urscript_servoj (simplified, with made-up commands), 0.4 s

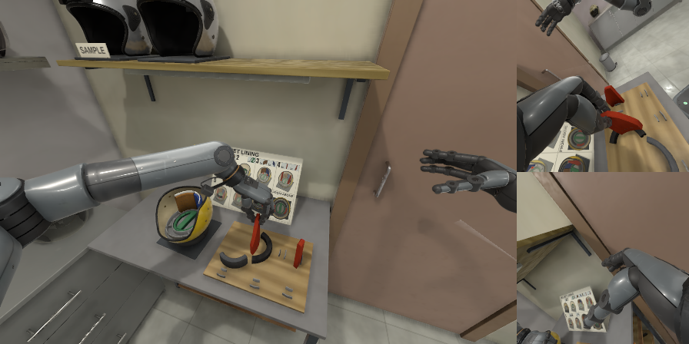R joints -8 39 47 131 89 -63 57, 477 -394 383, 46 86 -23, 89 -45 10, 96, tips 17 -13 122, 29 106 123, 6 107 125, -18 107 121. L joints 80 53 -71 101 119 -58 -42, 527 -12 191, -3 -6 -100, 15 99 -6, 6, tips 17 -32 124, 24 -54 125, 6 -55 125, -13 -42 57. Torso joints 583. Base. Camera 139 -2 613, 83 -2 -55, -2 -100 0
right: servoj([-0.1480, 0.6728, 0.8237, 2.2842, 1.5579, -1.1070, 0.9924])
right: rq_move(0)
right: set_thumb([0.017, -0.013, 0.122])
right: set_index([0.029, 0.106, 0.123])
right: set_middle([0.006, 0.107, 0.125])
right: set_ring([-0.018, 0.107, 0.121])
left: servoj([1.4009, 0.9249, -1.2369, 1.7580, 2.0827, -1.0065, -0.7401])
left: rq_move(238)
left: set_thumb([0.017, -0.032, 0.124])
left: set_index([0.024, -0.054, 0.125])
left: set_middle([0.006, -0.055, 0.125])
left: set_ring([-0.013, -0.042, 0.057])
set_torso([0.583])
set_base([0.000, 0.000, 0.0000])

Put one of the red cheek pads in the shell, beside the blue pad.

right: servoj([-0.1487, 0.6728, 0.8241, 2.2859, 1.5572, -1.1069, 0.9933])
left: servoj([1.4042, 0.9379, -1.2338, 1.7649, 2.0863, -1.0199, -0.7380])
left: rq_move(255)
left: set_thumb([0.019, -0.046, 0.120])
left: set_index([0.023, -0.046, 0.123])
left: set_middle([0.006, -0.049, 0.122])
left: set_ring([-0.013, -0.042, 0.056])
set_base([0.000, 0.000, -0.0004])
